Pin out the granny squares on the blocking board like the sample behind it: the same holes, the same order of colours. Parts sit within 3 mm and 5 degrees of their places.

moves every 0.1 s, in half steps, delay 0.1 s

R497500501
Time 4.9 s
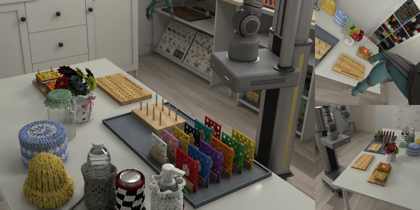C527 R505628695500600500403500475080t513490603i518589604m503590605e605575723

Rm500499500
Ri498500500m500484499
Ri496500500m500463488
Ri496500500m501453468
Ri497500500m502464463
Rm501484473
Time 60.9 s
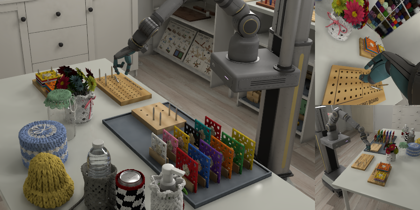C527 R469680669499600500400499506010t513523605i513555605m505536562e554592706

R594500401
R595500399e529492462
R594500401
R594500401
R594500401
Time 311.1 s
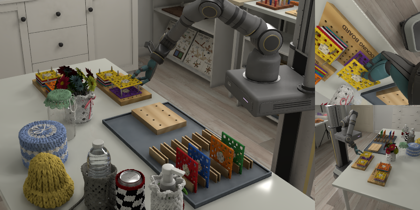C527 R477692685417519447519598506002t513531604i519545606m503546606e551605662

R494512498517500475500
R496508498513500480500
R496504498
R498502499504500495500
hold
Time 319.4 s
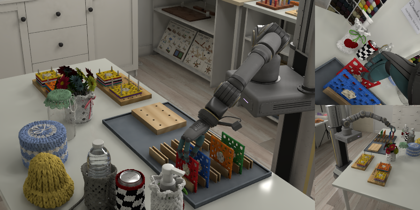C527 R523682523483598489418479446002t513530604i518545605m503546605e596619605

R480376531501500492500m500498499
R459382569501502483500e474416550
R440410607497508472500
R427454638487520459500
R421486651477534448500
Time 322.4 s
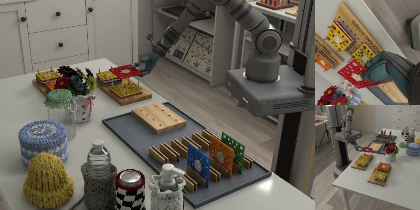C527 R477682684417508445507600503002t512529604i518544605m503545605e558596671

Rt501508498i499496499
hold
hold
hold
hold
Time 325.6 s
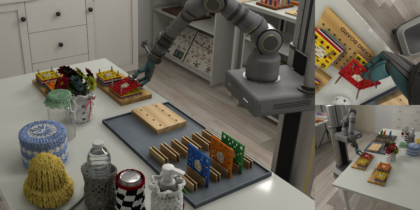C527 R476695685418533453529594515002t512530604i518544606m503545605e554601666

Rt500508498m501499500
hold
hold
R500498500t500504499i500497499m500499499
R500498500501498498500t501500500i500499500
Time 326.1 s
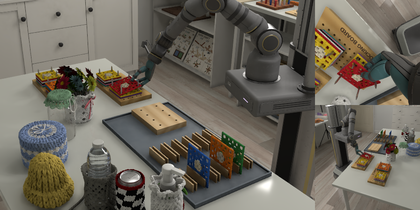C527 R476695685418533453529595515002t512530605i518544606m504546606e554601666

R498496499504498495500t500499500i500501500m499500500
R496494498507500488500t500498500i500502500m500502500
R496492498512500481500t500498500i500503500m500503500
R494492498517500475500t500497500i500503500m500503500
R496494498521500468500t500493500i500510500m500508500
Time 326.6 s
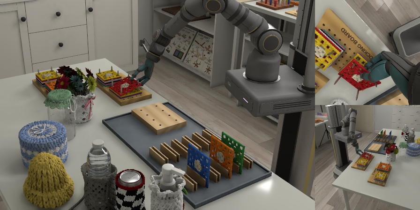C527 R476694685422543454538590521008t512527605i518548606m504549606e554601662

R498496499522500464500t500495500
R505498504522500464500t501498500i500506500
R509502508523500467500
R514502508525496463500
R515504506524492460500
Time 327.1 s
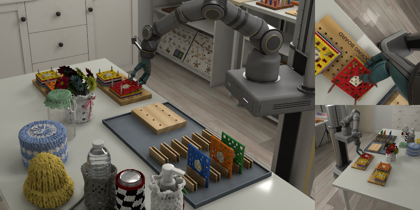C527 R477694686435566462557575534020t513523605i518556606m504555606e552605655

R510506502515492470500
R502508501
R494508498502498494500
R490504493
hold
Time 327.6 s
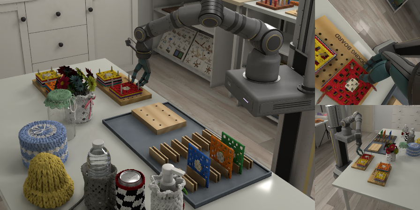C527 R479696686449579467567561542020t513523605i518556606m504556606e549611653

R496496498
R512478507
R526456511e520468489
R538422488502496501500
R545400452504490502500
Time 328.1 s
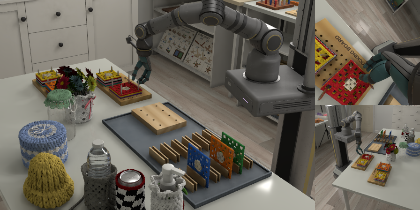C527 R481692687448579467566561543020t513523605i518556606m504556606e550610652

R552406400511470505500
R557430363518448510500
R556458346527426514500
R552474346532412516500
R547482352536408518500
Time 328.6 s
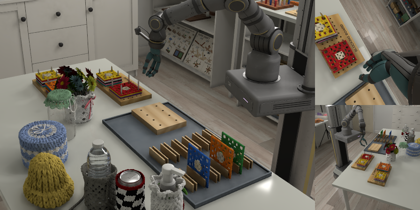C527 R493676660457581460539557572020t513523605i518556606m504556606e574591638

R547484357538406519500
R548484359540408519500
R553484364540412519500
R556484365541414520500e598498466
R560486367541416520500e598506466
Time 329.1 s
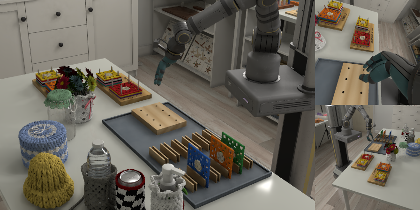C527 R504673630472588461474532591020t513523605i518556606m504556606e595586631

R566486369542416518500e598512471
R569486371542418518500
R574486375541416516500
R577486379541414516500
R581488383540410513500
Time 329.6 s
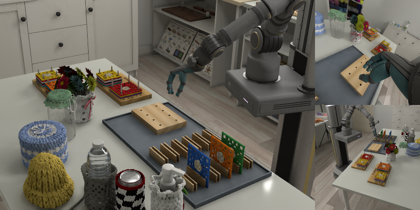C527 R520670603480595476422500562020t513523605i518556606m504556606e615589626

R583488384538408512500
R585490384536402511500
R586490383534398513500e517480536
R593490377529396513500e502474536
R598488370525398513500e493478527
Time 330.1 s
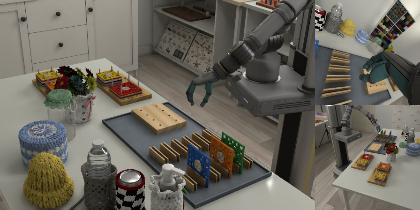C527 R536668580483598489401483500020t513523605i518556606m504556606e623588630

R602492361516414509500e495494507
R598500359508434508500e500512485
R583518375503460503500e508532462
R564538397499480502500e514544447
R537550435
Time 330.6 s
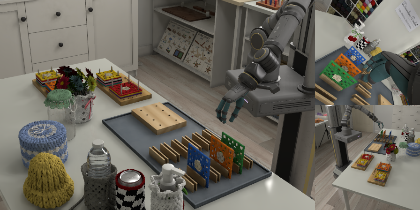C527 R558669550482598490417479448020t513523605i518556606m504556606e624590628

R515550470
R503534493
hold
hold
hold
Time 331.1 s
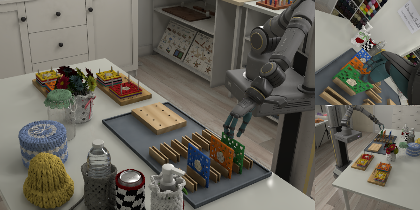C527 R560676546482598489417479448020t513523605i518556606m504556606e626595623

hold
hold
hold
R497498503
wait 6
R498522504500498500500t500507500i500493500m500494500
R498544504500496500500
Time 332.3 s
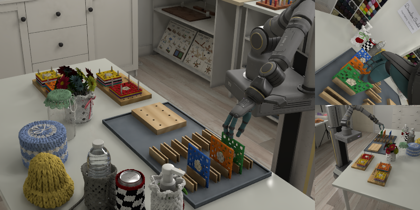C527 R560676546482598489417479448019t513523605i518555606m504555606e626595623

R498546504t500507499i500492499m500494499
R499530502t500506499i500492499m500494499
Rt500505500i500493500m500494500
Rt500499500i500499500
Rt500502499i499497498m500500499
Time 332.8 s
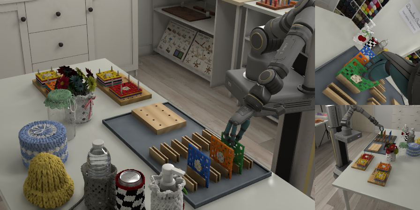C527 R560683546482598489418479446003t513531605i518546606m503547605e628599620

R497504501t501507497i499495497m500500498
hold
R497498501i500494498m500499499
R497476501
R497446503
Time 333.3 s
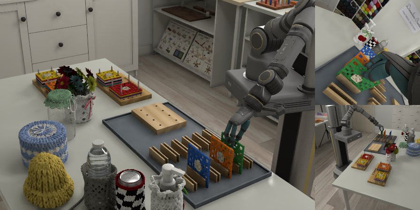C527 R560683546482598489418479446002t513532604i518546605m503547605e627599620

R490404513502500496500
R480376531505504493500
R455382568509510484500
R433410604513520475500
R412450632508538462500
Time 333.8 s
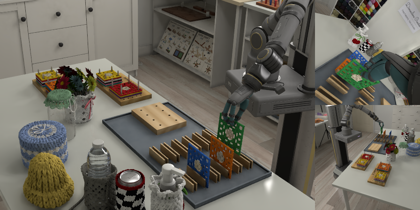C527 R557665551486599491417483448002t513531604i518546605m503547605e619586631

R404482641498556454500
R403504639487572449500
R407514630479582452500
R408514621475588457500
R410516616474590460500
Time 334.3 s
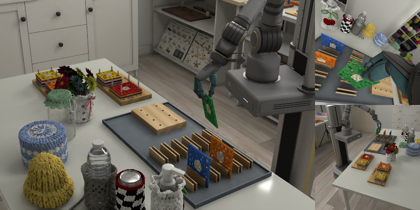C527 R539660579514598488402513485002t513531604i518546605m503547605e604578645

R409516613472592464500
R409516613470590468500
R410516611468590473500
R412516612465588476500
R414518613462588481500
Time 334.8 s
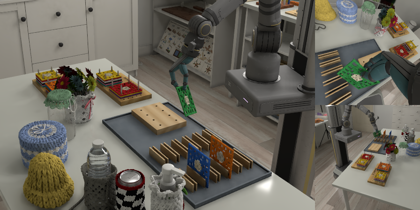C527 R520663602520586454419541542002t513531604i518545605m503547605e597578646

R417520615459588484500
R424520615455588487500e458510501
R429522618452588490500
R435522620449588493500
R440522622446588494500
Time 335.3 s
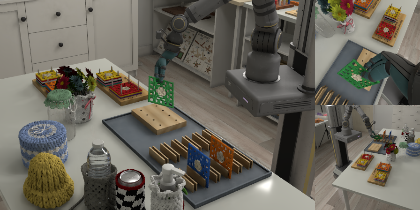C527 R501667627485563424468570564002t513531604i518545605m503547605e585581647

R448522626443588495500
R453524628441588496500
R456524636435586498500
R455528644435582500500e430532535
R451532653439568504500e415550539
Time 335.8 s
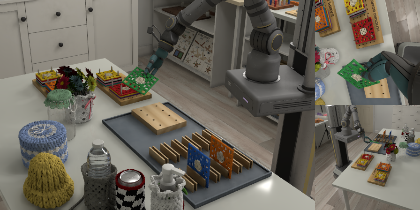C527 R489671652441534427503592540002t513531604i518545605m503547605e577583653

R448540654448552508500e405564548
R452552632466534509500e408574552
R460562602481518509500e420574548
R474562559
R488552528
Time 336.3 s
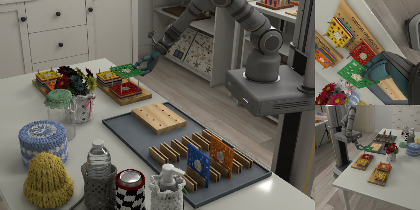C527 R477681683416508446507600504002t513531604i518545605m503547605e555599664

R497532507
R500516500
hold
hold
hold
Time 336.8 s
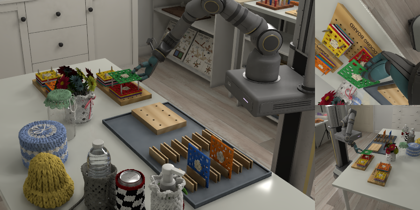C527 R477686685416507446506600504002t513531604i518545605m503547605e553602665

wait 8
R501504503493500495500
R502510505490502489500
R502518505495502481500
R501522503505502474500
R498520499515500471500
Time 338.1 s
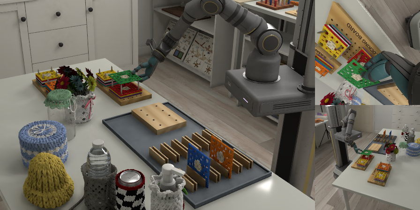C527 R477688686416511446513599500002t513531604i518545605m503547605e552603665

R497518497517500470500
R494512498517500477500
R494510498512500481500
R496504500509500489500
hold
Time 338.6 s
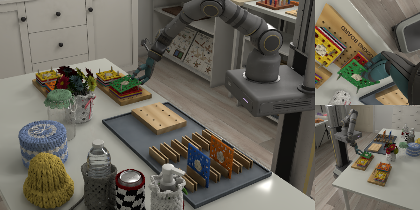C527 R476692685420531448530595510002t513531604i518545605m503547605e552604661

R500500500
hold
hold
hold
Rt501505499i499496499
R500498500501500498500t500502500i500499500m500499500
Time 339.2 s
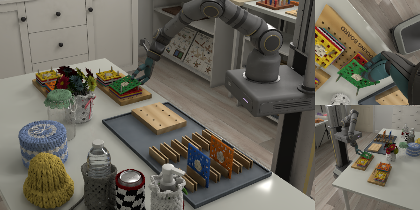C527 R476693685421534449532594512002t513531604i518545605m503547605e552604660

R498496499503500493500t500499500i500501500m500501500
R496494498507500488500i500501500m500502500
R496494498511500481500t500498500i500502500m500502500
R494492498516500474500t500498500i500503500m500503500
R496494498520500469500t500494500i500507500m500506500
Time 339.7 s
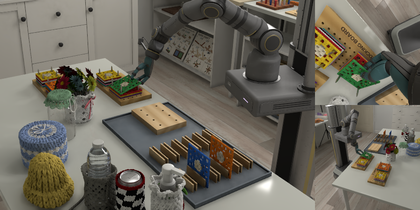C527 R476692685423540450538591515006t513530604i518547606m503549605e552605659

R498498499523500467500i500508500
R503502503524500465500
R508504506524500465500t500498500
R514504508528494466500i499501500e490536467
R517504505531490470500
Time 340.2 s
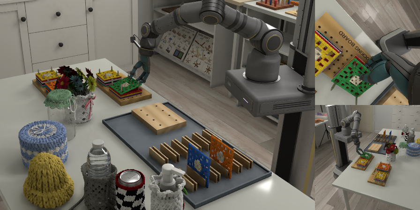C527 R477693686436565459558576529019t512524604i518556606m503555605e550609653

R512506503525490478500
R503508499
R495508496
R492504494
hold
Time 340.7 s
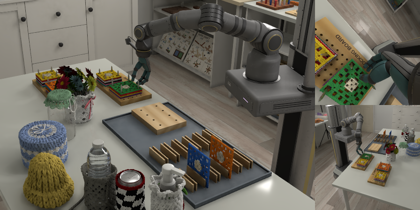C527 R479695686448579467567561542019t512524604i517556606m503555605e549615648

R498496499
R509480508
R524456510
R534424482502496501500
R542406440504490502500
